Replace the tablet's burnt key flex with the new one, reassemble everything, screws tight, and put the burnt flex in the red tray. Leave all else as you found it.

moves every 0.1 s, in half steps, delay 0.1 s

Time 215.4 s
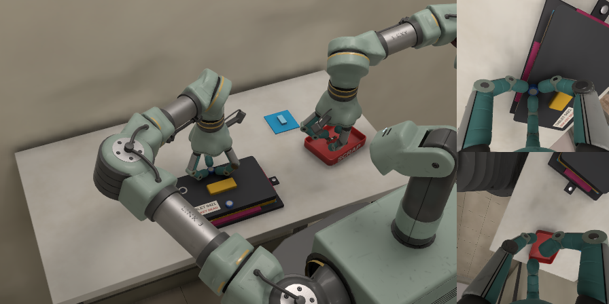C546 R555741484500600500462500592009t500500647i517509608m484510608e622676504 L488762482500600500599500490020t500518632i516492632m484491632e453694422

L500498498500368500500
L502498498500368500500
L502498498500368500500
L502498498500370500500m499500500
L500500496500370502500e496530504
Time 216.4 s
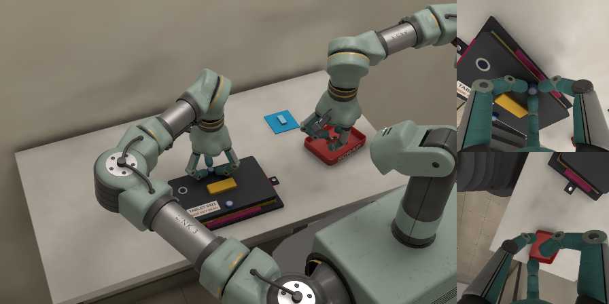C546 R555741484500600500462500592009t500500647i517509608m484510608e622676504 L488762482500600500451500587021t500518633i516491632m484491633e451704423

L500498498500370500500
L500498498500368500500
L502498498500368500500
L502498498500368500500i500499501
L502498498500370500500e502536506
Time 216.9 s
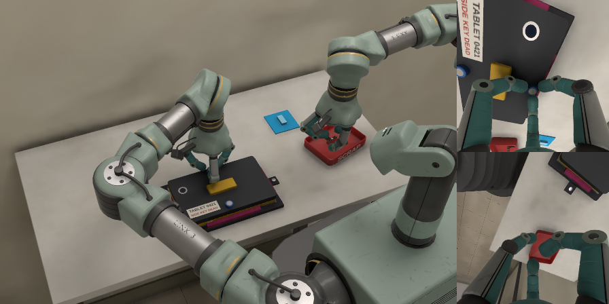C546 R555741484500600500462500592009t500500647i517509608m484510608e622676504 L488762482500600500401500513021t500518633i516492632m484491633e451710423

L500498498500370500500
L500500498500368500500
L500500498500368500500
L502498498500368502500
L502496498500372500500
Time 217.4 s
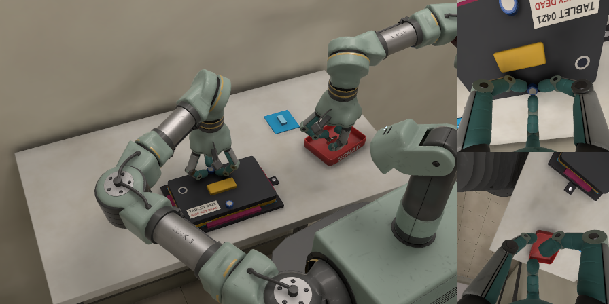C546 R555741484500600500462500592009t500500647i517509608m484510608e622676504 L488762482500600500439500421021t500518633i516491633m484491633e452718424

L502496498500382500500
L500498496500392500500e513542511
L500498498500412500500
L500498498500446500500
hold
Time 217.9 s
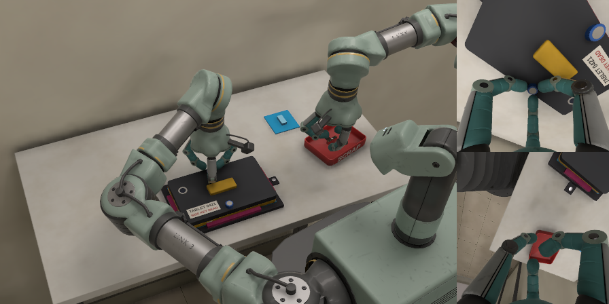C546 R555741484500600500462500592009t500500647i517509608m484510608e622676504 L488761482500600500519500402021t500518632i516491633m484491633e454726426

hold
L502500498t500501500
hold
Lt500495500i495503500m505502500
L502500496500502500500
Li495503500m505502500
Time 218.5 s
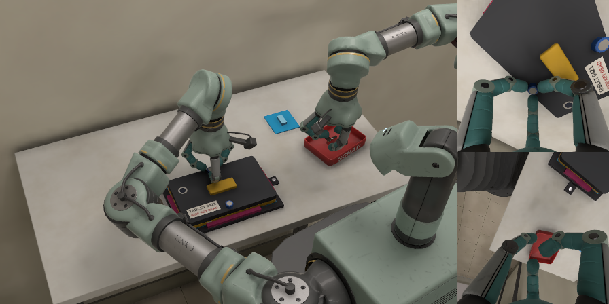C546 R555741484500600500462500592009t500500647i517509608m484510608e622676504 L488762482500600500523500403014t500515632i513492633m487492633e454726426

L500498498502504500500t500498499i496502498m504502498
L500498498502504500500t500487491i482511484m518511484
L500498498500504500500t500478480i472517467m528517467
L500498498500514500500t500474475i469518458m531518459
L500498498500540500500i469518460
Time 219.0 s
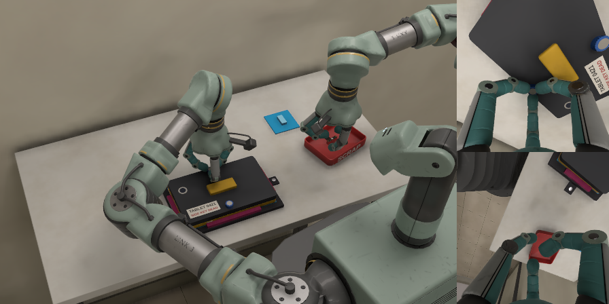C546 R555741484500600500462500592009t500500647i517509608m484510608e622676504 L489762482500600499519499402011t500513632i511493632m488493632e454726426

L500498498502570500500t500475476
L500498498500600500500
L500498498500618500500e489456493
L500498500500628500500
L500498500500630500500
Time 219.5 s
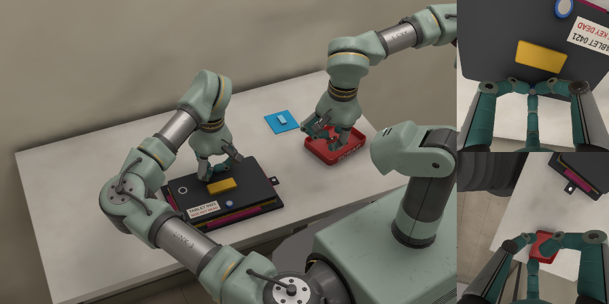C546 R555741484500600500462500592009t500500647i517509608m484510608e622676504 L488762482500600500446500416011t500513632i511492632m488493632e452719425

L500498498500630500500
L500498498500630500500
L502498498500632500500
L502498498500632500500
L502498498500632500500
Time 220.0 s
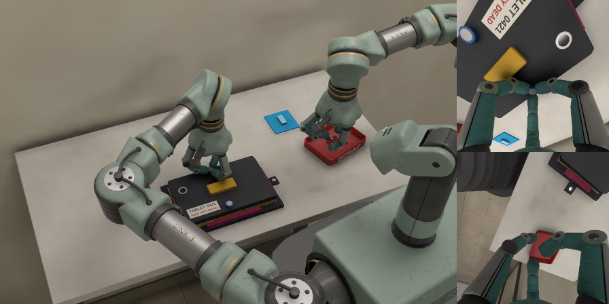C546 R555741484500600500462500592009t500500647i517509608m484510608e622676504 L488762482500600500400500504011t500513632i511492633m488493632e451711424

L502498498500632500500
L502498498502632500500
L502498498502632500500
L502498498500630500500
L502498498500630500500
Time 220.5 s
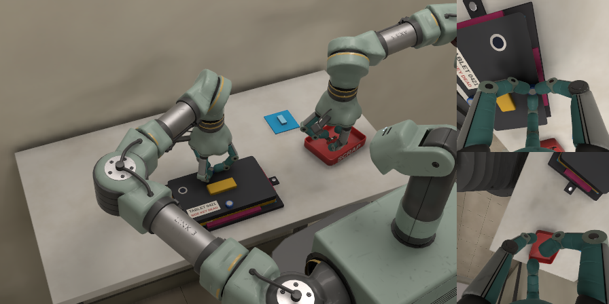C546 R555741484500600500462500592009t500500647i517509608m484510608e622676504 L488762482500600500452500588011t500513632i511492632m488493632e451704423

L502498498500630500500e504482500
L502498496500632500500
L502498496500632500500
L502498496500632500500
L502498496500632500500i470520459
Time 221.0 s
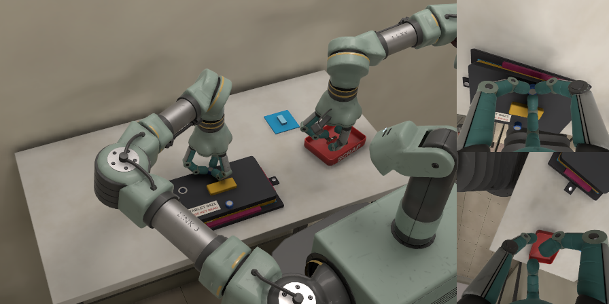C546 R555741484500600500462500592009t500500647i517509608m484510608e622676504 L488762483500600500551500586011t500513632i511493633m488493632e452699422

L500498496500632500500
L500498496500632500500
L500498496502630500500
L500498496502630500500
L500498496500632500500
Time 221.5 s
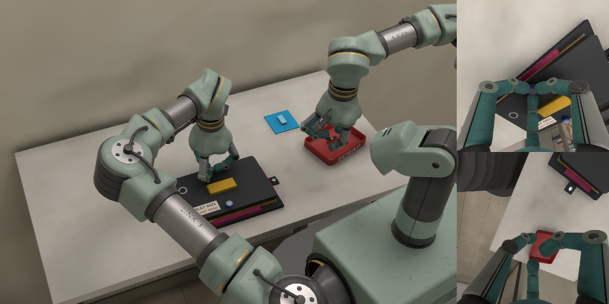C546 R555741484500600500462500592009t500500647i517509608m484510608e622676504 L489762482500600500600500500011t500513632i511493633m488493632e453694422

L500498498500632502500
L500498498500632500500
L500498498500632500500
L500498498500632500500
L500498498500632500500
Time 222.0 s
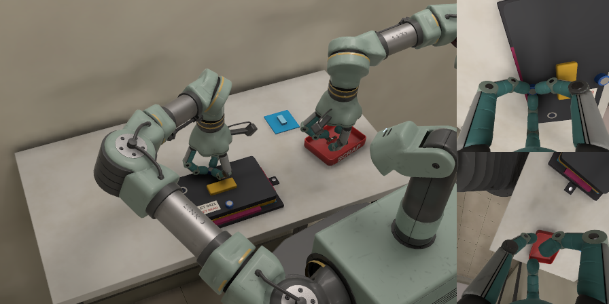C546 R555741484500600500462500592009t500500647i517509608m484510608e622676504 L489762482500600500541500409011t500513632i511492633m488493632e454690422

L500498498500614500500
L500498498500572500500
hold
L498498498502510500500
hold
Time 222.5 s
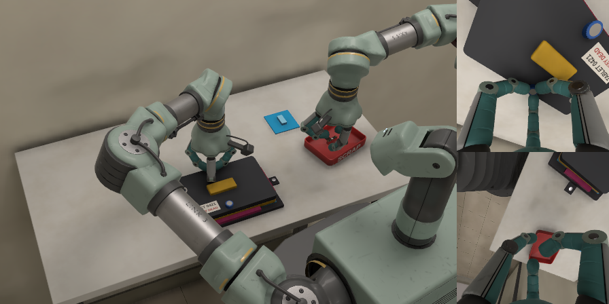C546 R556741484500600500462500592009t500500647i517509608m484510608e622676504 L489762482500600500501500400011t500513632i510492633m487494632e455689422

hold
Lt500483486i479515478m525512477
Lt500497498i495503497m506503497
Lt500501500i501500500m499500500
L498498498500500500500t500503500i502499500m498499500
Lt500504500i503498500m497498500
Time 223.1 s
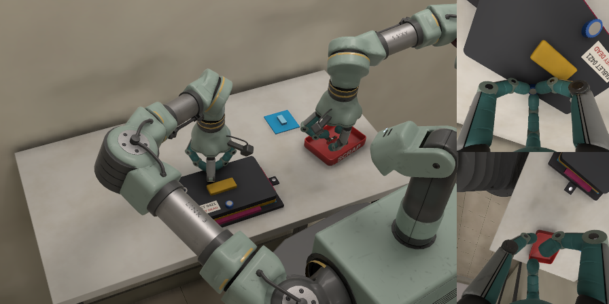C546 R555741484500600500462500592009t500500647i517509608m484510608e622676504 L489762482500600500500500400014t500514632i511491633m486494633e455689422

Lt500506500i505497500m495496500
Lt500514500i514493499m489493500
Lt500513501i512495500m491494500
Lt500512501i508497500
Li502500500m498498500
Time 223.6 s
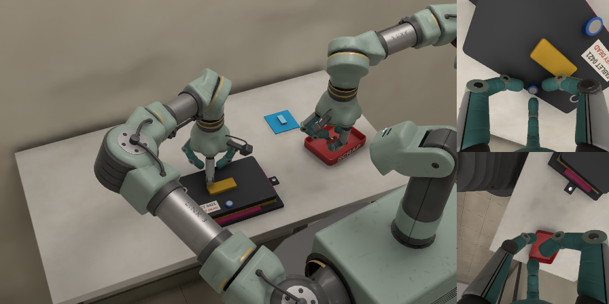C546 R555741484500600500462500592009t500500647i517509608m484510608e622676504 L488762483500600500500500400039t500527632i524485633m476487633e455689422

Lt500505501
L502500496
Lt500503502
L502500496t500502502
hold
L502500496t500501502
L502496496502496500500
L502488496502490500500t500501502
L499476492502482500500t500501502e496498494
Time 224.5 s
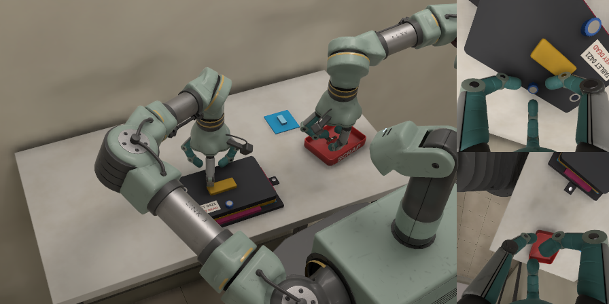C546 R555741484500600500462500592009t500500647i517509608m484510608e622676504 L488761482500600500502500400043t500531633i525486633m475486633e455688422

L493456482500476500500t500499501
L484442465500474500500t500498499
L472432446500478500500
L465428432500484500500
L461430428500488500500
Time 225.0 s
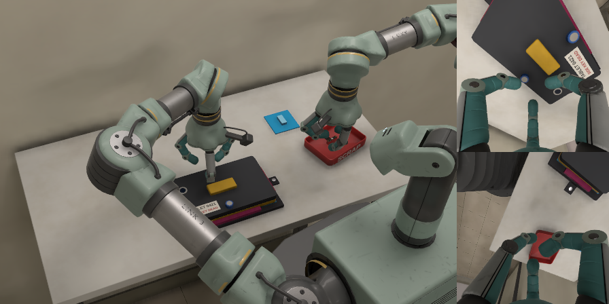C546 R555741484500600500462500592009t500500647i517509608m484510608e622676504 L485750476500600500518500402042t500529633i525486633m475486633e451682412

L466438434500490500500
L475452450500492500500
L484468467
L493482482498498500500
hold
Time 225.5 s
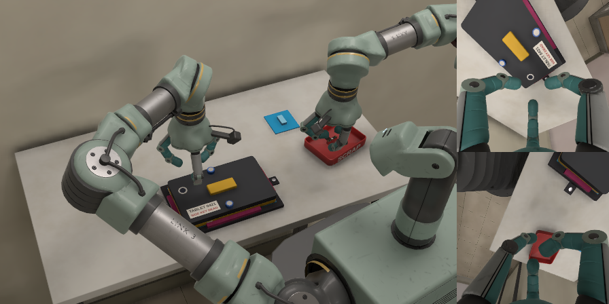C546 R555741483500600500462500592009t500500647i517509608m484510608e622676504 L478739464500600501524501403042t500529633i525486633m475486633e447677401

hold
hold
hold
hold
hold
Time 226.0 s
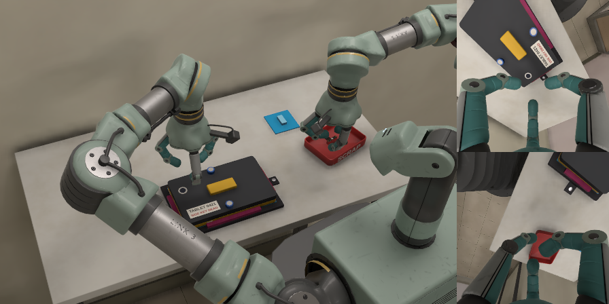C546 R555741484500600500462500592009t500500647i517509608m484510608e622676504 L478739464500600500525500403042t500529633i525486633m475486633e447676401

hold
hold
hold
hold
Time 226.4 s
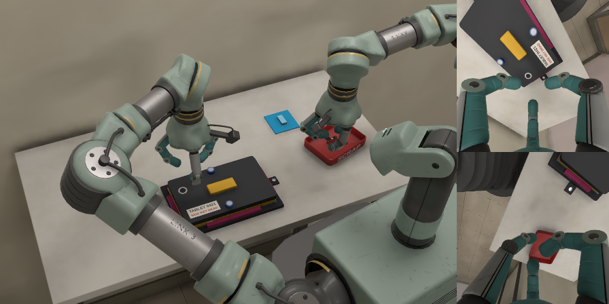C546 R555741484500600500462500592009t500500647i517509608m484510608e622676504 L478739464500600500525500403042t500529633i525486633m475486633e447676401

hold
hold
hold
hold
hold
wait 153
done
